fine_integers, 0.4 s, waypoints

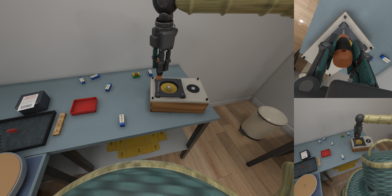R 600 -29 294, 0 0 -100, 85 53 -1, 31. Base. Head 3 46. Camera 130 4 568, 69 4 -72, 6 -100 0
59991,-2875,29419,-15240,-27452,75,3056,0,0,0,580,8018

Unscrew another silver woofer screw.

60084,-2900,29100,-2537,-31231,78,2120,-5,1,-1,574,8017
